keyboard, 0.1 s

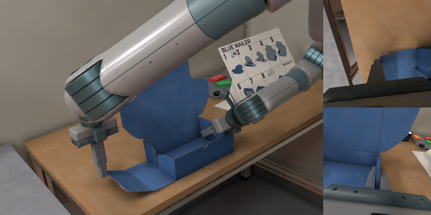R 100 591 1152, -47 58 67, 82 0 58, 11. L -237 573 922, 1 100 0, 81 -1 59, 0. Base. Camera 1402, -4 38 92, 99 10 0

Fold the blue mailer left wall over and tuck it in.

R> x1 L> d7 r5 w5 i2 l3
